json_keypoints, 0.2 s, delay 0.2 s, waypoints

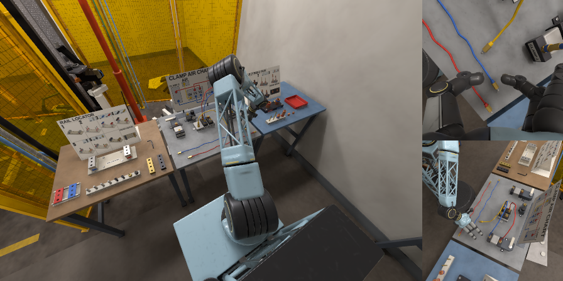R 654 -468 91, 31 17 -94, 77 -62 14, 32, tips 0 -29 158, 30 125 157, 0 26 160, -30 116 165. Camera 7 165 929, 56 -31 -77, -49 -87 0
{"arm": {"points": [617.2, -488.7, 203.2, 634.0, -451.6, 87.4, 674.0, -483.9, 94.5], "thumb": [0.0, -28.8, 158.0], "index": [30.3, 124.6, 157.0], "middle": [0.0, 26.4, 160.3], "ring": [-30.3, 115.7, 164.6]}}

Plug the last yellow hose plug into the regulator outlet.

{"arm": {"points": [640.1, -494.1, 193.9, 634.1, -460.5, 75.9, 679.6, -486.8, 77.8], "thumb": [0.0, -29.2, 158.0], "index": [30.3, 124.2, 157.2], "middle": [0.0, 27.0, 160.5], "ring": [-30.3, 125.0, 156.4]}}
